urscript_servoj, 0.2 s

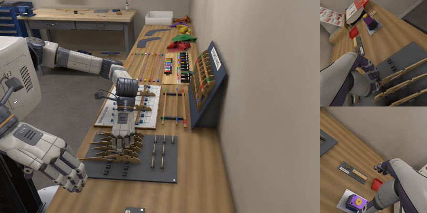R joints 79 88 -50 120 -96 84 -148, 450 -397 262, 0 -1 -100, 100 0 0, 96, tips 15 -12 123, 21 106 124, 4 106 125, -13 107 122, -28 104 102. L joints 71 16 -72 89 86 -64 -23, 507 -98 68, 0 -4 -100, -1 100 -4, 9, tips 15 -35 124, 24 -59 125, 7 -59 125, -10 -40 66, -21 -39 59. Torso joints 667. Base. Camera 691 -707 646, -6 84 -54, 100 7 1
servoj([1.3868, 1.5275, -0.8759, 2.1022, -1.6744, 1.4721, -2.5777]) # right
rq_move(0) # right
set_thumb([0.015, -0.012, 0.123]) # right
set_index([0.021, 0.106, 0.124]) # right
set_middle([0.004, 0.106, 0.125]) # right
set_ring([-0.013, 0.107, 0.122]) # right
set_little([-0.028, 0.104, 0.102]) # right
servoj([1.2318, 0.2821, -1.2653, 1.5503, 1.4966, -1.1196, -0.4090]) # left
rq_move(230) # left
set_thumb([0.015, -0.035, 0.124]) # left
set_index([0.024, -0.059, 0.125]) # left
set_middle([0.007, -0.059, 0.125]) # left
set_ring([-0.010, -0.040, 0.066]) # left
set_little([-0.021, -0.039, 0.059]) # left
set_torso([0.667])
set_base([0.000, 0.000, 0.0000])

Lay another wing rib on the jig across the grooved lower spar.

servoj([1.3865, 1.5292, -0.8759, 2.1023, -1.6731, 1.4704, -2.5782]) # right
servoj([1.2086, 0.2729, -1.2758, 1.5393, 1.4759, -1.0979, -0.4186]) # left
rq_move(231) # left
set_base([0.000, 0.000, -0.0002])
